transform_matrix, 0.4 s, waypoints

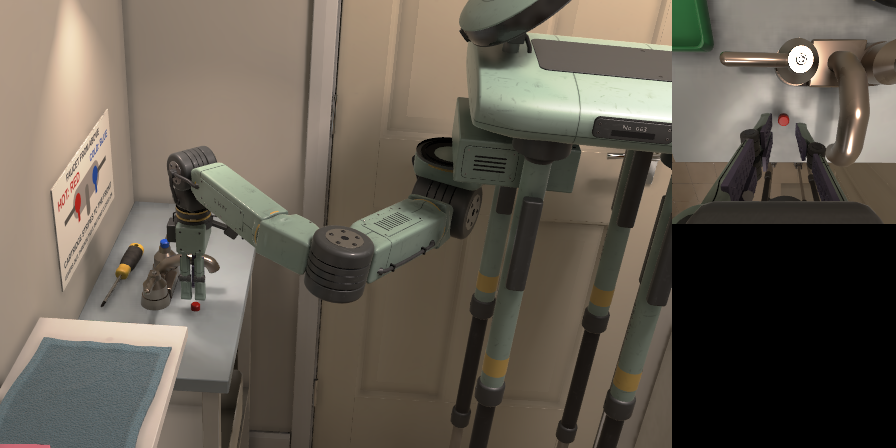R 679 91 55, 0 0 -100, 9 -100 0, 30. Camera 331 1394 954, 6 -87 -49, -99 -10 6
matrix: 0.996 0.087 0.000 0.679 0.087 -0.996 -0.001 0.091 0.000 0.001 -1.000 0.055; gripper: 0.030

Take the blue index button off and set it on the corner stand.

matrix: 0.996 0.084 0.003 0.702 0.084 -0.996 -0.003 0.062 0.002 0.003 -1.000 0.118; gripper: 0.034
